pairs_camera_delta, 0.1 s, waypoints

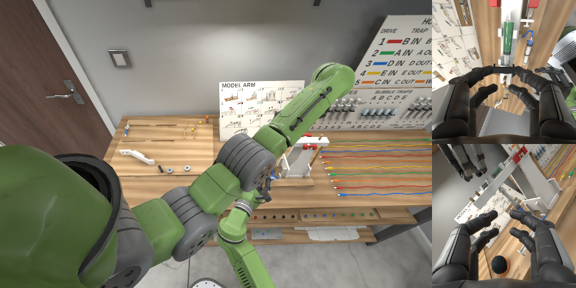R 164 105 721, 48 -62 62, 62 74 26, 20, tips 18 -18 147, 18 18 146, -18 18 146, -18 -18 146. L 227 -42 696, -25 46 85, 4 88 -47, 33, tips 19 24 147, 18 -25 147, -18 -19 145, -18 16 145. Base. Head 29 49. Camera 772, 0 -66 -75

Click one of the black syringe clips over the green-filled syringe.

R: position x=-4 y=-11 z=+14 rotation rx=-4.6 ry=+9.6 rz=-11.8 grip=+1 thumb thumb_x=+0 thumb_y=-1 thumb_z=-1 index index_x=+0 index_y=+1 index_z=+0 middle middle_x=+0 middle_y=+1 middle_z=+0 ring ring_x=+0 ring_y=+0 ring_z=+0 | L: position x=+0 y=+0 z=+0 rotation rx=-0.2 ry=-0.3 rz=-0.2 grip=-16 thumb thumb_x=+0 thumb_y=-10 thumb_z=-3 index index_x=+2 index_y=+15 index_z=-4 middle middle_x=+0 middle_y=+8 middle_z=-2 ring ring_x=+0 ring_y=-8 ring_z=-2 | base forward=+0 left=+0 turn_left=+0.0 | head pan=+0.1 tilt=+0.0
